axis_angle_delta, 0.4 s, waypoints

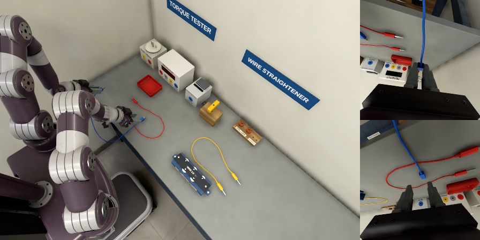R 406 119 69, 58 -9 -81, 15 99 0, 38. L 345 359 127, 69 6 -72, -8 100 0, 15. Base. Camera 222 -388 996, 33 33 -88, 74 -67 3

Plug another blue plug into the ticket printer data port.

right position: 0.1 -0.1 0.0; rotation: 0.64 -0.40 0.66 0.2
left position: 0.3 -0.5 0.1; rotation: 0.01 -0.21 -0.98 4.0; gripper: 0.0
base: 0.0 0.0 0.0
